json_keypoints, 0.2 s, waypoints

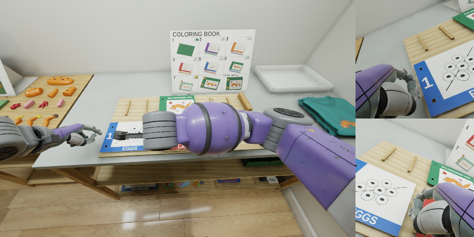R 413 68 51, -10 21 -97, 99 -8 -12, 0, tips 33 78 95, 29 110 122, 5 40 64, -10 38 59. L 412 286 51, -10 -20 -97, -99 -8 12, 0, tips 33 -78 95, 29 -109 121, 5 -40 64, -10 -38 59. Base. Head -3 49. Camera 179 -5 458, 65 -4 -76, -6 -100 0
{"right": {"points": [424.7, 42.9, 167.5, 403.0, 68.7, 51.9, 422.8, 67.1, 49.5], "thumb": [33.1, 78.3, 94.6], "index": [29.3, 110.1, 121.7], "middle": [5.2, 40.0, 63.7], "ring": [-9.6, 37.9, 58.5]}, "left": {"points": [423.6, 310.5, 167.5, 402.0, 285.3, 51.7, 421.8, 286.9, 49.4], "thumb": [32.5, -78.2, 94.8], "index": [28.9, -109.4, 121.2], "middle": [5.3, -40.4, 64.0], "ring": [-9.7, -37.6, 58.7]}, "base": [0.0, 0.0, 0.000], "head": [-0.060, 0.862]}

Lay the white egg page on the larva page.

{"right": {"points": [422.6, 44.7, 155.6, 401.1, 69.8, 39.8, 420.9, 68.2, 37.5], "thumb": [33.2, 78.4, 94.4], "index": [29.7, 110.1, 121.8], "middle": [5.1, 40.0, 63.6], "ring": [-9.6, 38.0, 58.4]}, "left": {"points": [424.0, 310.9, 154.1, 401.8, 284.2, 38.8, 421.6, 286.0, 36.4], "thumb": [32.5, -78.3, 94.8], "index": [28.5, -109.4, 121.4], "middle": [5.3, -39.9, 64.2], "ring": [-9.7, -37.6, 58.6]}, "base": [-0.4, 0.2, 0.000], "head": [-0.062, 0.862]}
